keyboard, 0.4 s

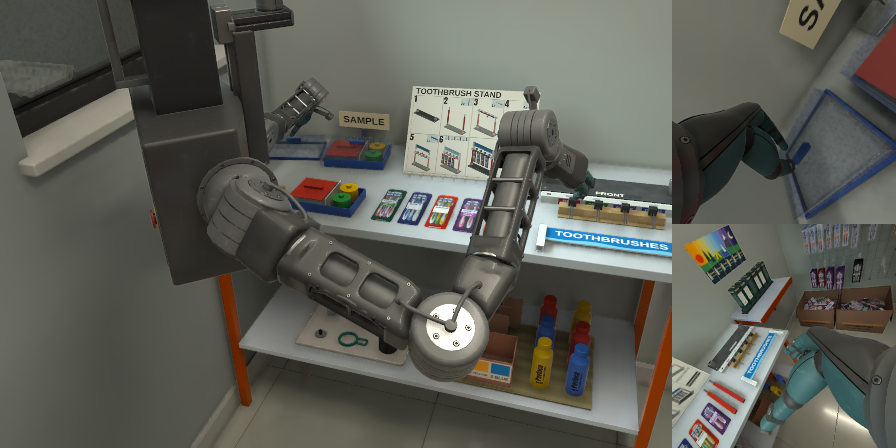R 362 529 1049, -8 65 76, 95 27 -13, 96, tips 15 -12 123, 21 106 124, 4 106 125, -13 107 122. L -185 795 1983, -56 82 9, -16 0 -99, 8, tips 15 -30 124, 15 -63 125, 7 -43 74, -10 -40 66. Base. Camera 871, -3 51 86, 100 6 0

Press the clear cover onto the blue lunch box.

L> f13 w1 z4 thumb 0 3 0 index 0 -2 0
